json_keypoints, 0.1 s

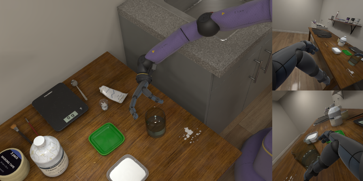R 558 -494 85, 17 89 -43, 98 -19 0, 83, tips 17 -20 99, 26 100 102, 7 100 102. L 475 62 264, 2 -78 -63, -100 -2 0, 83, tips 17 11 104, 26 -92 107, 7 -92 107. Camera 993 39 1078, -37 -50 -78, -73 68 -9
{"right": {"points": [536.6, -600.3, 136.2, 507.3, -483.9, 84.9, 607.9, -503.9, 84.6], "thumb": [17.2, -20.0, 99.2], "index": [26.3, 100.0, 102.1], "middle": [7.2, 100.0, 102.1]}, "left": {"points": [472.5, 155.9, 339.0, 423.2, 61.2, 264.0, 525.8, 63.7, 263.6], "thumb": [16.7, 10.8, 104.2], "index": [26.3, -91.7, 106.6], "middle": [7.2, -91.7, 106.6]}}

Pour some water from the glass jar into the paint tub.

{"right": {"points": [549.1, -579.3, 121.1, 512.8, -465.4, 68.8, 614.5, -479.1, 68.9], "thumb": [17.1, -18.2, 100.5], "index": [26.3, 95.7, 104.0], "middle": [7.2, 96.7, 103.5]}, "left": {"points": [472.9, 156.0, 338.6, 423.6, 61.2, 263.6, 526.2, 63.6, 263.3]}}
